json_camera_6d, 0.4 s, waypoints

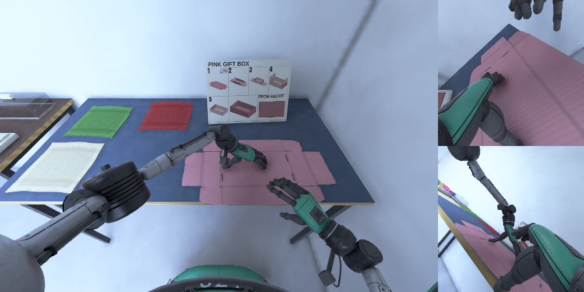R 187 177 530, -49 0 87, -42 -88 -24, 96, tips 15 -12 123, 21 106 124, 4 106 125, -13 107 122, -28 104 102. L 104 95 693, 1 67 74, -100 2 0, 96, tips 15 37 106, 21 -130 107, 4 -132 107, -13 -131 104, -31 -125 83. Base. Head 0 44. Camera 576, 0 -67 -74
{"right": {"position": [0.187, 0.177, 0.530], "rotation": [-0.764, 0.480, -0.431, -0.416, -0.877, -0.240], "gripper": 0.096, "thumb": [0.015, -0.012, 0.123], "index": [0.021, 0.106, 0.124], "middle": [0.004, 0.106, 0.125], "ring": [-0.013, 0.107, 0.122], "little": [-0.028, 0.104, 0.102]}, "left": {"position": [0.104, 0.095, 0.693], "rotation": [0.010, 0.742, -0.670, -1.000, 0.016, 0.003], "gripper": 0.096, "thumb": [0.015, 0.037, 0.106], "index": [0.021, -0.130, 0.107], "middle": [0.004, -0.132, 0.107], "ring": [-0.013, -0.131, 0.104], "little": [-0.031, -0.125, 0.083]}, "base": [0.000, 0.000, 0.000], "head": [0.000, 0.769]}

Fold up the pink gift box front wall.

{"right": {"position": [0.155, 0.182, 0.527], "rotation": [-0.764, 0.481, -0.430, -0.424, -0.877, -0.227], "gripper": 0.096, "thumb": [0.015, -0.012, 0.123], "index": [0.021, 0.106, 0.124], "middle": [0.004, 0.106, 0.125], "ring": [-0.013, 0.107, 0.122], "little": [-0.028, 0.104, 0.102]}, "left": {"position": [0.056, 0.104, 0.689], "rotation": [0.005, 0.736, -0.677, -1.000, 0.002, -0.005], "gripper": 0.096, "thumb": [0.015, 0.037, 0.106], "index": [0.021, -0.129, 0.107], "middle": [0.004, -0.127, 0.110], "ring": [-0.012, -0.131, 0.104], "little": [-0.031, -0.125, 0.084]}, "base": [0.000, 0.000, -0.001], "head": [0.003, 0.767]}
